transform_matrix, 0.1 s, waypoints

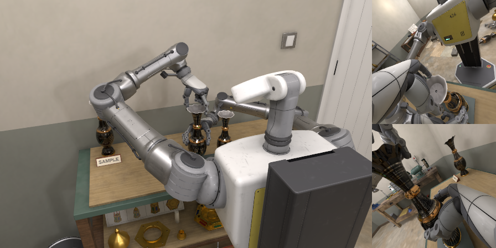R 535 62 922, -87 32 -37, 34 94 0, 74, tips 11 5 134, 26 93 136, 7 98 135, -11 46 60. L 529 65 1083, 1 -1 -100, 71 71 0, 48, tips 11 -7 134, 16 -94 135, 7 -48 67, -11 -46 60. Base. Camera -467 382 1593, 85 -23 -48, -28 -96 -3
right matrix: -0.349 0.345 -0.871 0.535 0.127 0.939 0.320 0.062 0.928 0.001 -0.371 0.922; gripper: 0.074; thumb: 0.011 0.005 0.134; index: 0.026 0.093 0.136; middle: 0.007 0.098 0.135; ring: -0.011 0.046 0.060
left matrix: -0.708 0.706 0.009 0.529 0.706 0.708 -0.008 0.065 -0.012 0.001 -1.000 1.083; gripper: 0.048; thumb: 0.011 -0.007 0.134; index: 0.016 -0.094 0.135; middle: 0.007 -0.048 0.067; ring: -0.011 -0.046 0.060
base: 0.000 0.000 0.000

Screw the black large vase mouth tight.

right matrix: -0.351 0.344 -0.871 0.534 0.129 0.939 0.319 0.061 0.928 0.000 -0.373 0.918; gripper: 0.060; thumb: 0.016 0.030 0.133; index: 0.024 0.080 0.135; middle: 0.006 0.085 0.134; ring: -0.011 0.046 0.061
left matrix: -0.597 0.803 0.000 0.529 0.803 0.597 -0.002 0.064 -0.002 -0.001 -1.000 1.084; gripper: 0.049; thumb: 0.011 -0.006 0.134; index: 0.016 -0.094 0.136; middle: 0.007 -0.048 0.068; ring: -0.011 -0.045 0.062
